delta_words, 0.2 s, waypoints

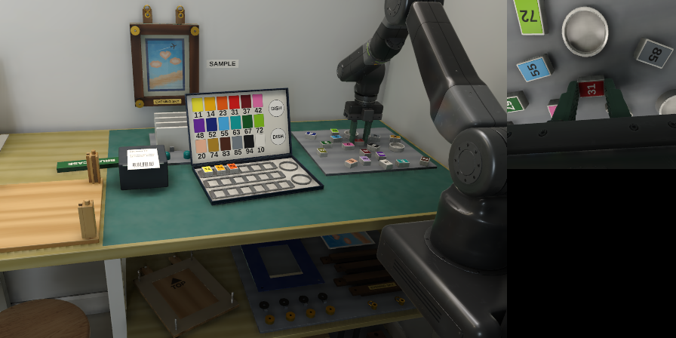R 371 553 1364, 0 100 0, 99 0 15, 33. Base. Camera 1382, 2 45 89, 100 -5 0

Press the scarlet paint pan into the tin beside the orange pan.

R left 1 up 10 tipaway 0 close 32 B500500500
